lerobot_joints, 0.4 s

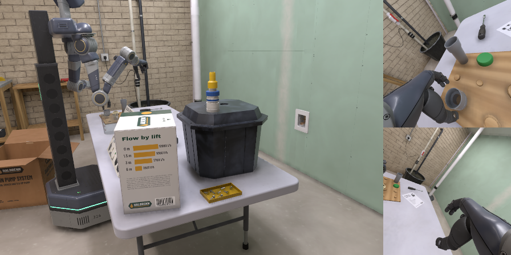R joints 43 14 -26 127 55 -91 -32, 420 -141 935, 30 29 -91, 66 63 42, 67, tips 15 6 125, 24 88 125, 7 87 125, -10 40 66, -21 39 59. L joints 86 27 -41 55 27 -41 -14, 352 636 601, 0 0 -100, -73 -69 0, 71, tips 15 -4 124, 24 -90 125, 6 -90 126, -10 -41 66, -22 -39 60. Torso joints 510. Base. Camera -252 -1914 1107, 48 83 -28, 86 -51 -4
{"right_j1.pos": 43.4, "right_j2.pos": 13.9, "right_j3.pos": -26.4, "right_j4.pos": 127.3, "right_j5.pos": 55.1, "right_j6.pos": -91.1, "right_j7.pos": -31.8, "right_grip.pos": 70, "right_thumb_x.pos": 15.0, "right_thumb_y.pos": 5.7, "right_thumb_z.pos": 124.6, "right_index_x.pos": 23.9, "right_index_y.pos": 87.7, "right_index_z.pos": 125.5, "right_middle_x.pos": 6.6, "right_middle_y.pos": 87.3, "right_middle_z.pos": 124.7, "right_ring_x.pos": -9.9, "right_ring_y.pos": 40.0, "right_ring_z.pos": 66.4, "right_little_x.pos": -21.0, "right_little_y.pos": 38.5, "right_little_z.pos": 59.2, "left_j1.pos": 86.3, "left_j2.pos": 27.4, "left_j3.pos": -40.9, "left_j4.pos": 55.1, "left_j5.pos": 26.6, "left_j6.pos": -40.9, "left_j7.pos": -14.1, "left_grip.pos": 74, "left_thumb_x.pos": 14.5, "left_thumb_y.pos": -4.0, "left_thumb_z.pos": 124.4, "left_index_x.pos": 24.2, "left_index_y.pos": -90.4, "left_index_z.pos": 125.4, "left_middle_x.pos": 6.1, "left_middle_y.pos": -90.0, "left_middle_z.pos": 125.5, "left_ring_x.pos": -9.8, "left_ring_y.pos": -40.7, "left_ring_z.pos": 65.7, "left_little_x.pos": -21.5, "left_little_y.pos": -39.0, "left_little_z.pos": 59.6, "t1.pos": 509.5, "forward.pos": 0.0, "left.pos": 0.0, "turn_left.pos": 0.0}

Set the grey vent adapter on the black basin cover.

{"right_j1.pos": 43.4, "right_j2.pos": 13.9, "right_j3.pos": -26.4, "right_j4.pos": 127.3, "right_j5.pos": 55.2, "right_j6.pos": -91.1, "right_j7.pos": -31.8, "right_grip.pos": 70, "right_thumb_x.pos": 15.9, "right_thumb_y.pos": 4.9, "right_thumb_z.pos": 123.8, "right_index_x.pos": 23.9, "right_index_y.pos": 87.4, "right_index_z.pos": 126.0, "right_middle_x.pos": 6.1, "right_middle_y.pos": 87.2, "right_middle_z.pos": 124.4, "right_ring_x.pos": -10.0, "right_ring_y.pos": 40.0, "right_ring_z.pos": 66.2, "right_little_x.pos": -20.7, "right_little_y.pos": 38.6, "right_little_z.pos": 59.2, "left_j1.pos": 84.3, "left_j2.pos": 28.2, "left_j3.pos": -40.5, "left_j4.pos": 47.9, "left_j5.pos": 29.5, "left_j6.pos": -35.0, "left_j7.pos": -16.9, "left_grip.pos": 55, "left_thumb_x.pos": 14.5, "left_thumb_y.pos": -16.0, "left_thumb_z.pos": 124.4, "left_index_x.pos": 24.2, "left_index_y.pos": -78.4, "left_index_z.pos": 125.4, "left_middle_x.pos": 6.1, "left_middle_y.pos": -78.0, "left_middle_z.pos": 125.5, "left_ring_x.pos": -9.8, "left_ring_y.pos": -40.7, "left_ring_z.pos": 65.8, "left_little_x.pos": -21.0, "left_little_y.pos": -39.1, "left_little_z.pos": 59.5, "t1.pos": 509.5, "forward.pos": 0.1, "left.pos": -0.2, "turn_left.pos": 0.0}
